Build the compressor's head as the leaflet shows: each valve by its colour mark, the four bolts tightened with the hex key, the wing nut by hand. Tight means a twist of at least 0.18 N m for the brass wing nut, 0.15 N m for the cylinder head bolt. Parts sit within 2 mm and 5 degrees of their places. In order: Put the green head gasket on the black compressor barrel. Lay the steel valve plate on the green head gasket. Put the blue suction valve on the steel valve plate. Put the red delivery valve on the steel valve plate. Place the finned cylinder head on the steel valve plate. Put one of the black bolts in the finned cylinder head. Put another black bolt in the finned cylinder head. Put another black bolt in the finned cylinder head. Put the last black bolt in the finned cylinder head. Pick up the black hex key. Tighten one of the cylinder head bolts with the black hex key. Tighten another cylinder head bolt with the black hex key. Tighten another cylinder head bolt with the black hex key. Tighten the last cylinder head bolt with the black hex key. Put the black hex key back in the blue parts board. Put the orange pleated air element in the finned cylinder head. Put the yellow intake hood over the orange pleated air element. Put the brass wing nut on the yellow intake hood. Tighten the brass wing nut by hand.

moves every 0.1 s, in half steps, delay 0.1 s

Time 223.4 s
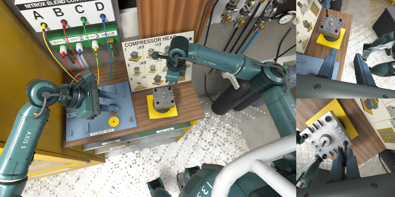C565 R526655342501600499526500597005e596607318 L474621303569570518524501403034e417607226

R500500500498530501500
R500500500498528501500
R499500498500522500500
R500500500500492500500
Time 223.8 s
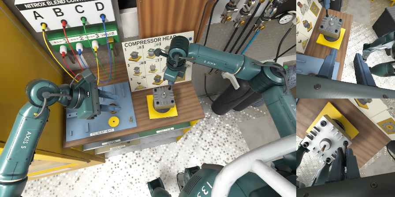C565 R526655342501600499545500589005e596607318 L474621303569570518524501403034e417607226

hold
hold
hold
hold
R500500500500492500500
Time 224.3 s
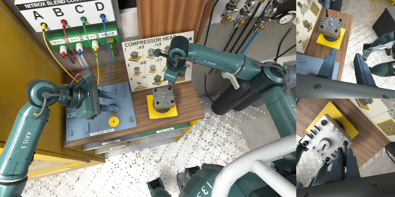C565 R526655342501600499540500592005e596607318 L474621303569570518524501403034e417607226

R500498500500486500500
R500492500
R499486498500492500500
R492484496500462500500
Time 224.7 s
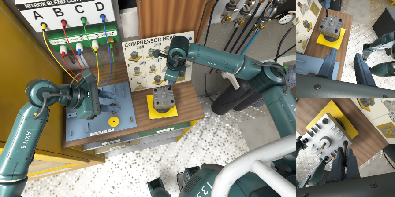C565 R526655342501600499534500594005e596607318 L474621303569570518524501403034e417607226

R487486494500428500500
R482488492500414500500
R479490489500414500500
R471494485500412500500
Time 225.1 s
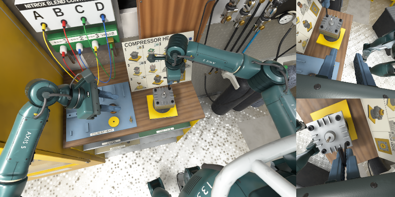C565 R524651341501600500489500599005e594605318 L474621303569570518524501403034e417607226

R465498481500412500500
R465500475500412500500
R469500473500412500500
R474500469500412500500
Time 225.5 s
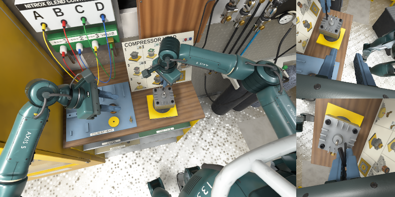C565 R517651337501600501429500571005e588604317 L474621303569570518524501403034e417607226

R479500467500412500500
R484500470500412500500
R488500473498412501500
R488500474498412501500
